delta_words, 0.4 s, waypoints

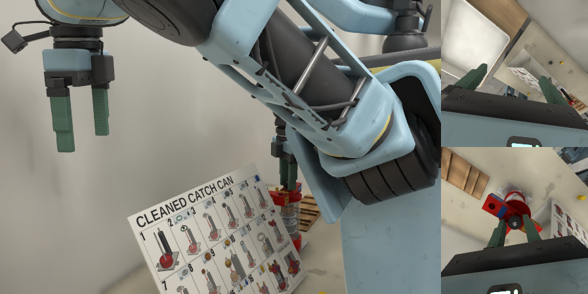R 177 326 1019, 0 100 0, 30 0 -95, 36. L -199 104 569, 0 100 0, 10 0 99, 110. Base. Camera 515, 0 21 98, 100 2 0

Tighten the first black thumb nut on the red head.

R right 0 cw 22 close 18 B500500500
